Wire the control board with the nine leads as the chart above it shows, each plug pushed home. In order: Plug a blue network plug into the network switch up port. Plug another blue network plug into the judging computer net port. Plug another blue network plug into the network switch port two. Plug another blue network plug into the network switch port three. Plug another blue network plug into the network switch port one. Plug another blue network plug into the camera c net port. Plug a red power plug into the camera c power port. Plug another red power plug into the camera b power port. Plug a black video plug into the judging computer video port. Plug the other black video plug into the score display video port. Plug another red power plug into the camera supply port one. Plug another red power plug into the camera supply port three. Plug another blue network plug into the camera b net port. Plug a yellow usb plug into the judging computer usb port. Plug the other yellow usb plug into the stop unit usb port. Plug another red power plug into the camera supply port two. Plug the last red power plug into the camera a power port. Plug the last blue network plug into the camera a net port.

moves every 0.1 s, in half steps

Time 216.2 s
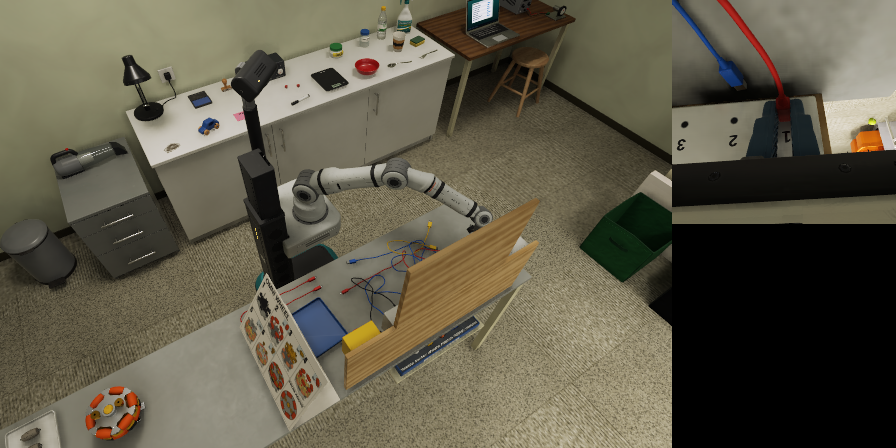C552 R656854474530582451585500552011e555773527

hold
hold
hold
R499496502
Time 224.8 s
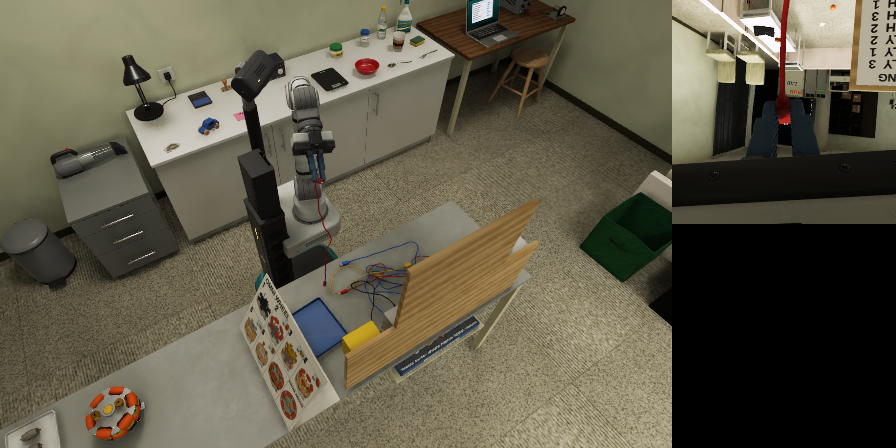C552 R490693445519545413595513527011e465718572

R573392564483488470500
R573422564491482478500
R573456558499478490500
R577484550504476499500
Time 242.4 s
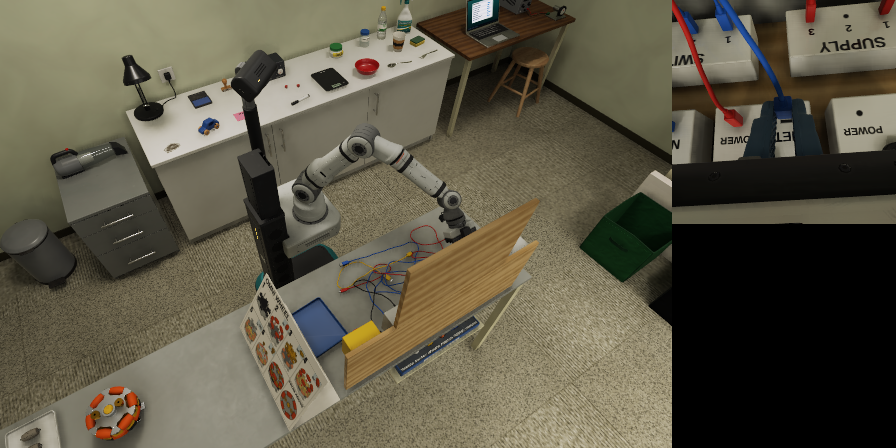C552 R621818462536572441585500553014e523736529

hold
hold
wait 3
R505502494498500499500
R509504487
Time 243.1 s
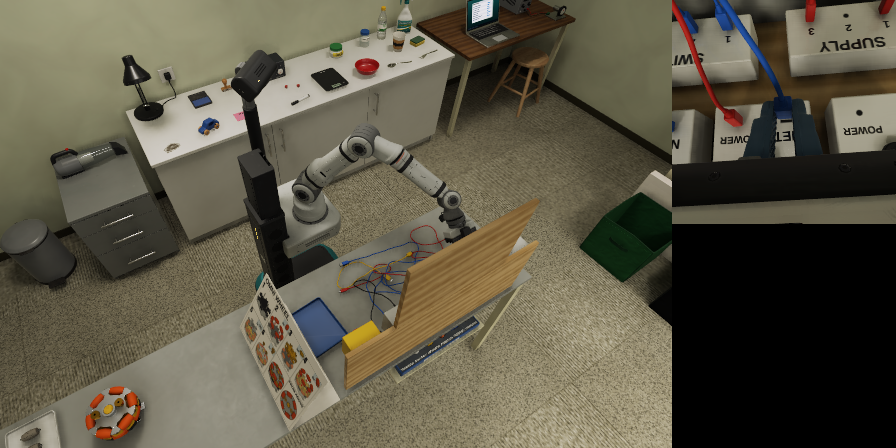C552 R622818462537572441585500553014e523736529

R509506483498500499500
R508506485
R507502488
R507500490
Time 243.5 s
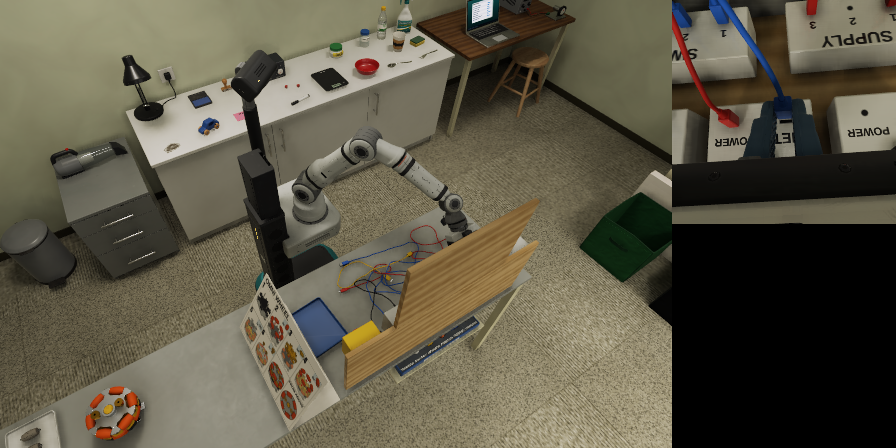C552 R624819459537571440585500553014e525738527

R505498490
R504500493
R505500490
R507500490
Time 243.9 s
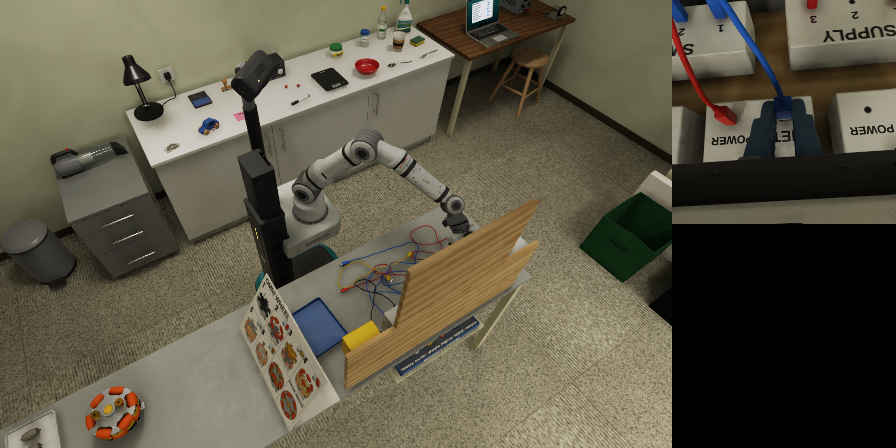C552 R625819457537571440585500553014e526739526

R507500488
R507498488
hold
hold
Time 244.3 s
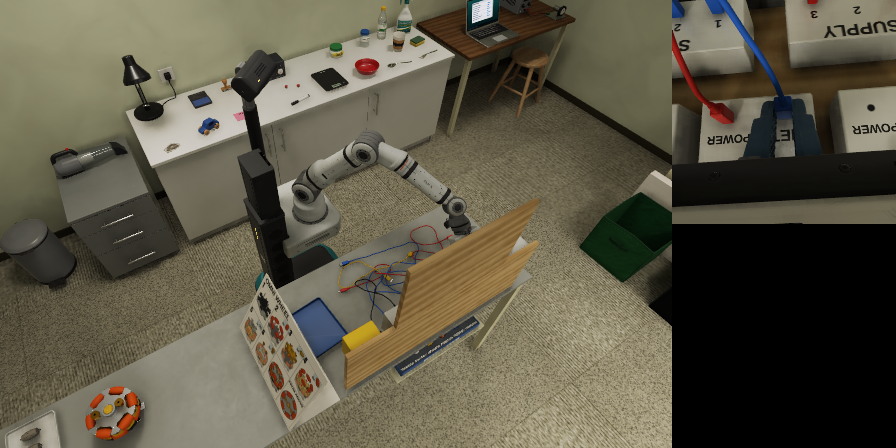C552 R626819456537572441585500553014e527740525

hold
hold
hold
R506498492
R507498488
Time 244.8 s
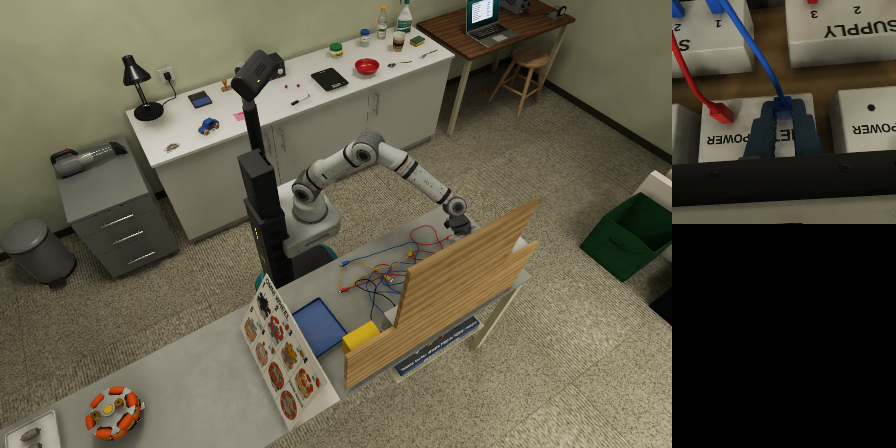C552 R626819456536572441585500553014e527740525

R508498485
R508498485
R510500485
R507498488
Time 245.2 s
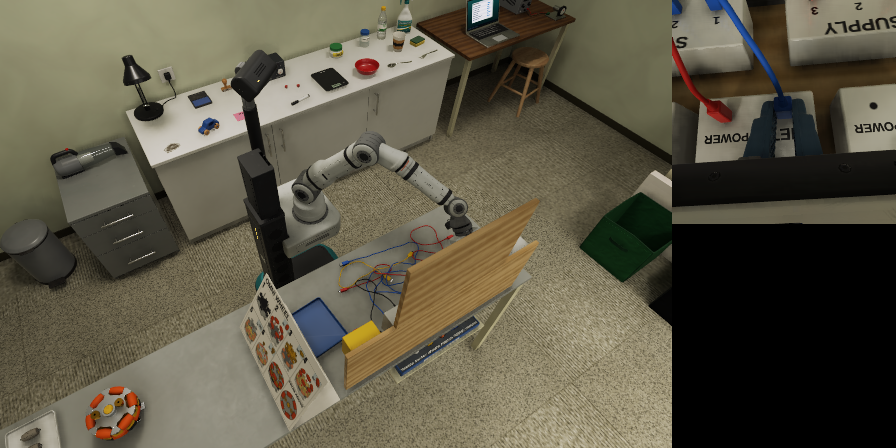C552 R626819455536572441585500553014e528741525

R507498490498500499500
R505498490
R503500495
R499500498
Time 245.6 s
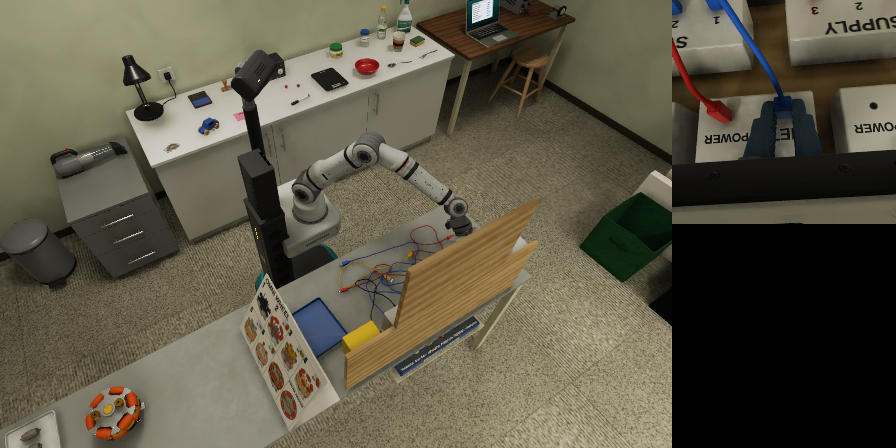C552 R626819455536572440585500553014e527741525

R498500501
R499498502
hold
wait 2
R500500500500500500514
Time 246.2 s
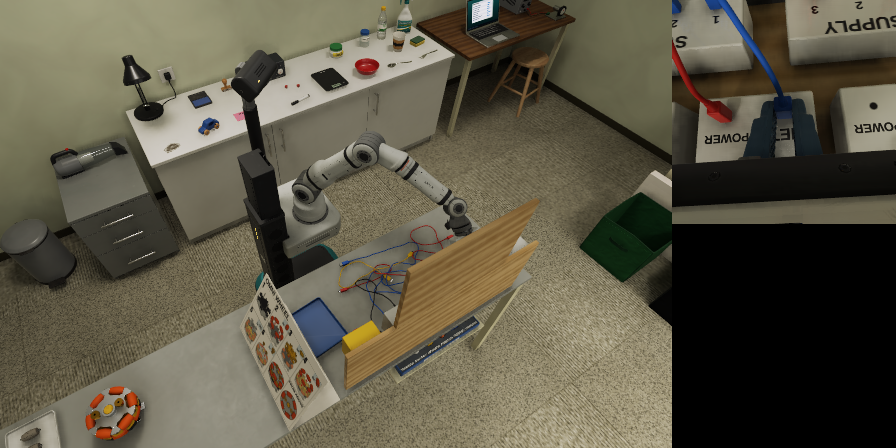C552 R626819455537571440585500553014e527740525

hold
hold
hold
R497498503
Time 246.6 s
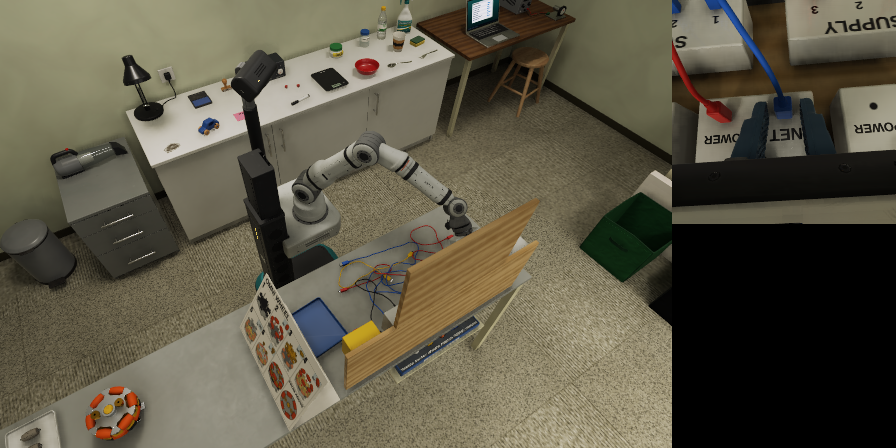C552 R626819455537571440585500553028e527740525

R488488522
R476472545498498499500
R466452560493488496500
R469442559486476494503
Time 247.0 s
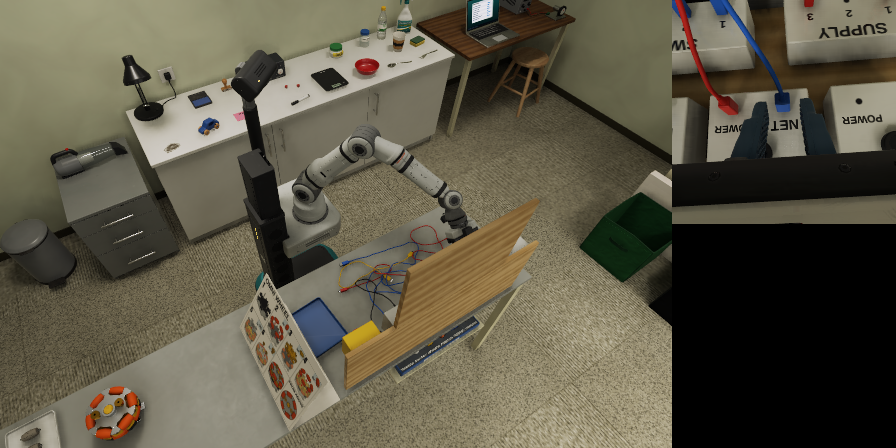C552 R622814462540569440583501555028e521734530

R494442531476456490500
R521452506472440490500
R520476505476432497500
R507496523483430505500
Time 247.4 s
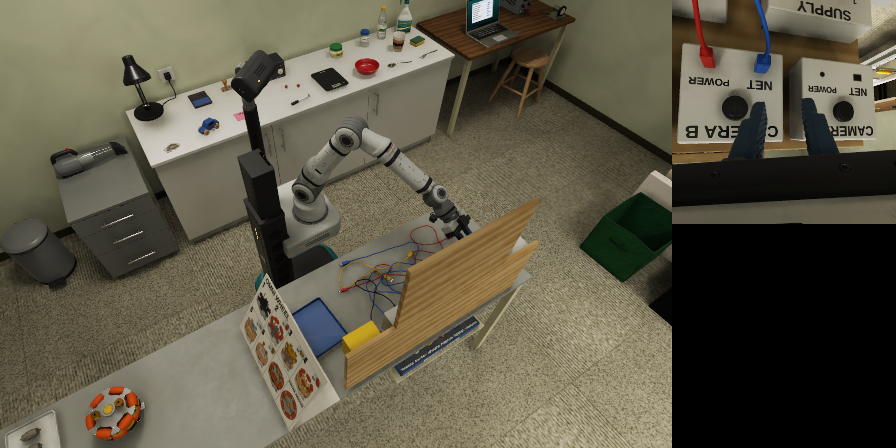C552 R623805466564557449558509581031e511728532

R488510543487426512500
R472524554490426515500
R447542559497430524500
R424556560501436533500
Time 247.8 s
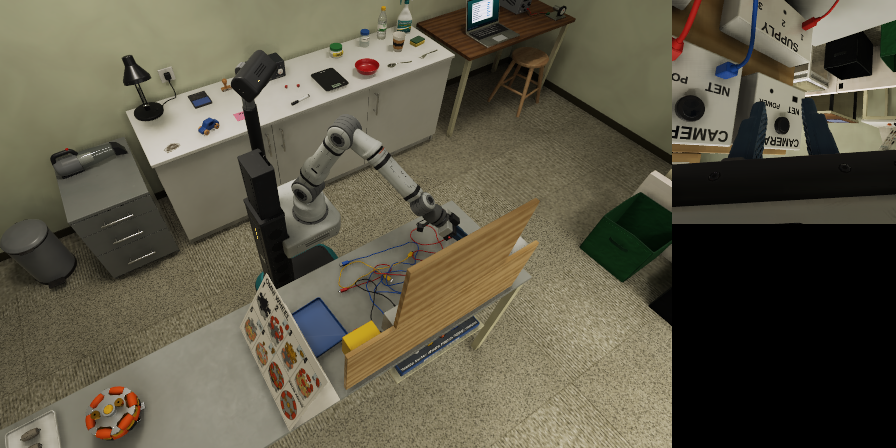C552 R620808475576560476516519597031e505726529

R400564557506442540500
R384564553507446544500
R376558547509452543500
R380548538508460541500
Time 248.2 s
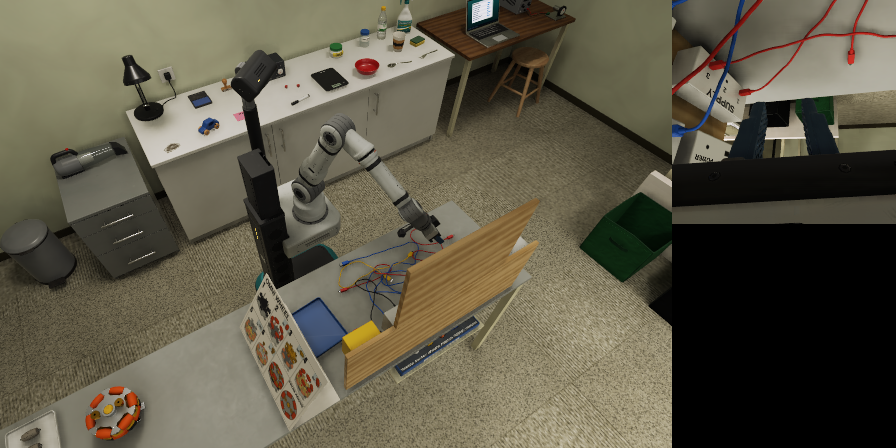C552 R596822487557582510467512594031e500724529

R399536526506470536500
R422526517506478527500
R456514507503488516500
hold
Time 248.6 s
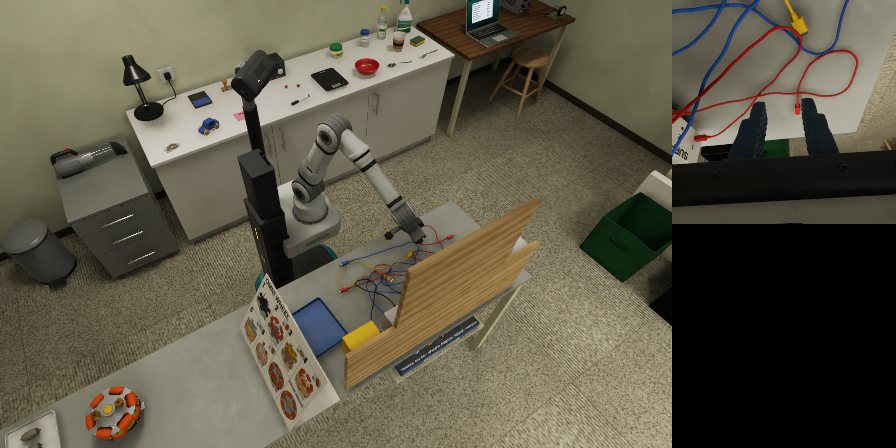C552 R579828491538590520451501587031e497724528

R500498500501500502500
hold
R502500499
hold
hold
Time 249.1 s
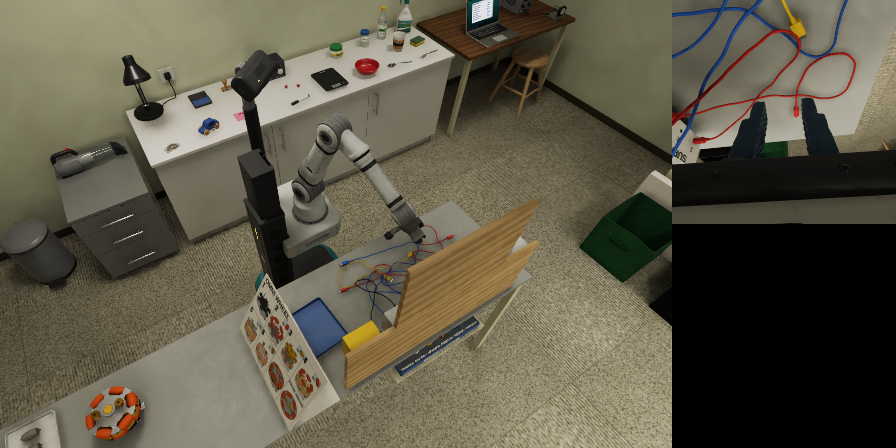C552 R579828491537591521451500587031e497724528

R502500499
R502500501
hold
hold
hold
